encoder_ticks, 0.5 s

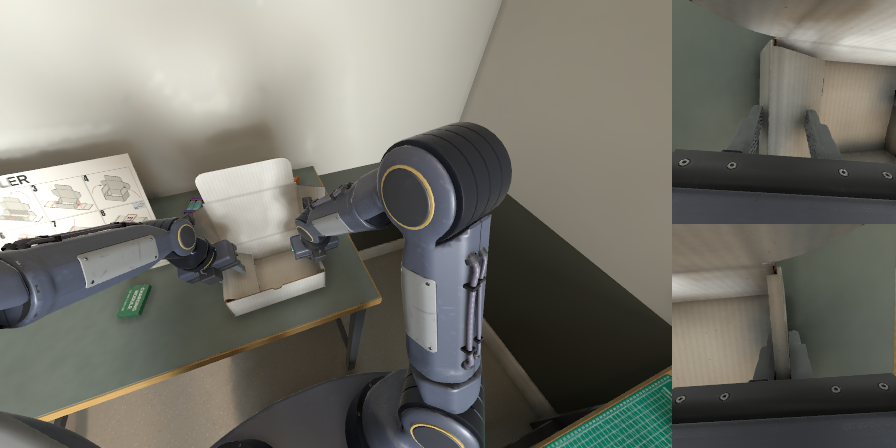R joints -42 32 -30 114 -21 25 32, 474 -116 25, 34 0 -94, 1 -100 1, 9. L joints -26 23 -13 110 -8 36 19, 458 95 66, 23 -22 -95, -2 -97 22, 44. Torso joints 402. Base. Camera 45 -27 615, 64 -23 -73, -34 -94 0
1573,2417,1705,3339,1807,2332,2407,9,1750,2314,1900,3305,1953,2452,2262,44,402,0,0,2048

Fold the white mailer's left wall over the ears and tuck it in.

1576,2426,1705,3340,1808,2324,2407,0,1551,2382,1749,3332,1755,2395,2508,40,401,0,0,2048
